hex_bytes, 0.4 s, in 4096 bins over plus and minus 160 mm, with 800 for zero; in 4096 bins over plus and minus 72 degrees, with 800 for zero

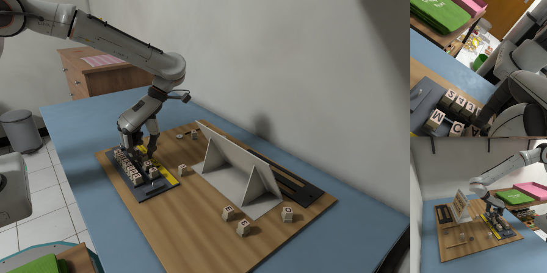R -202 449 661, 0 100 -1, -83 -1 -56, 7, tips 22 45 176, 23 83 178, 10 62 96, -14 59 85, -30 57 78. Base. Camera 511, 0 49 87, 100 0 0

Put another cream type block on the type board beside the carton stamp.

7FA80475B800800800FFF8038227FC80A7D27EE7F97FF7EC8008008007F78057E9800800800
